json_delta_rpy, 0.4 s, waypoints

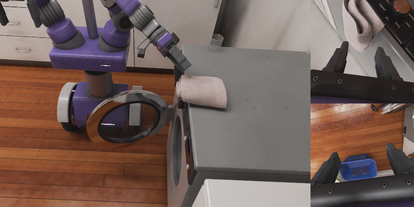R 402 -88 1039, 0 0 -100, 0 100 0, 94. L 428 441 919, 51 70 -50, -70 0 -71, 55. Camera 1048 329 1383, -68 2 -73, -2 100 5

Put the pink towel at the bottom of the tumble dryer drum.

{"right": {"position": {"x": 0.0, "y": -0.1, "z": 0.0}}, "left": {"position": {"x": 20.4, "y": 23.6, "z": -9.6}, "rotation": {"roll": -4.9, "pitch": 3.7, "yaw": 6.9}}}
